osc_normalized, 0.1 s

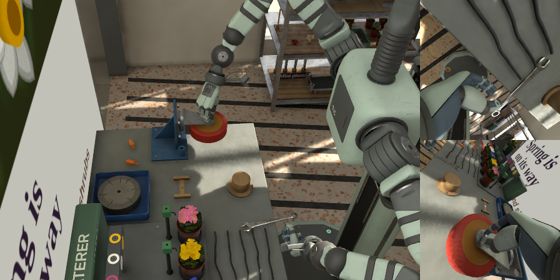R 469 -163 118, 0 0 -100, 53 85 0, 0, tips 14 31 104, 13 48 105, 6 38 53, -8 36 47. L 258 182 2, 23 -96 -14, 3 -14 99, 18, tips 13 -24 105, 20 -55 105, 5 -55 105, -8 -34 56. Base. Camera 524 859 1082, -4 -69 -72, -100 4 2

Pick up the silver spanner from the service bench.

[-0.003, -0.004, 0.000, -0.008, 0.000, -0.197, 1.00, 0.000, 0.000, 0.000, 0.000, 0.000, 0.000, 0.000, 0.000, 0.000, 0.000, 0.000, 0.000, 0.014, -0.027, -0.002, 0.000, 0.000, 0.000, 0.66, 0.000, 0.015, 0.006, 0.000, 0.000, 0.000, 0.000, 0.006, 0.006, 0.000, 0.000, 0.000, 0.000, 0.000, 0.000]
